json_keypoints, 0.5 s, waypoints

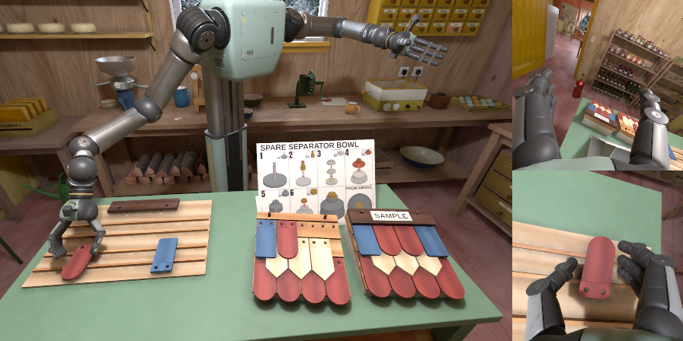R 193 -793 67, 45 -43 -78, -46 -86 21, 61, tips 0 -41 145, 23 38 146, 0 38 146, -23 39 146. L 626 263 542, 84 -54 -7, -50 -81 30, 126, tips 0 76 145, 23 -74 147, 0 -74 147, -23 -74 147. Base. Camera 902 -771 654, -60 59 -54, 70 72 0
{"right": {"points": [138.1, -741.7, 161.0, 211.1, -758.1, 58.9, 174.1, -828.1, 75.7], "thumb": [0.0, -40.7, 145.3], "index": [23.0, 38.1, 146.4], "middle": [0.0, 37.9, 146.2], "ring": [-23.0, 38.7, 146.4]}, "left": {"points": [525.3, 327.9, 550.8, 589.8, 203.9, 564.4, 662.3, 322.8, 520.2], "thumb": [0.0, 75.7, 144.9], "index": [23.0, -74.0, 146.5], "middle": [0.0, -74.0, 146.5], "ring": [-23.0, -74.0, 146.5]}, "base": [0.0, 0.0, 0.000]}

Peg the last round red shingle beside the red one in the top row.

{"right": {"points": [136.6, -747.8, 131.0, 207.9, -767.0, 29.6, 175.0, -830.4, 44.8], "thumb": [0.0, -35.7, 144.3], "index": [23.0, 33.1, 146.4], "middle": [0.0, 32.9, 146.2], "ring": [-23.0, 33.7, 146.4]}, "left": {"points": [525.3, 327.9, 550.6, 589.8, 203.9, 564.3, 662.4, 322.8, 520.2], "index": [23.0, -74.1, 146.5], "middle": [0.0, -74.1, 146.5], "ring": [-23.0, -74.1, 146.5]}, "base": [0.0, 0.2, 0.000]}
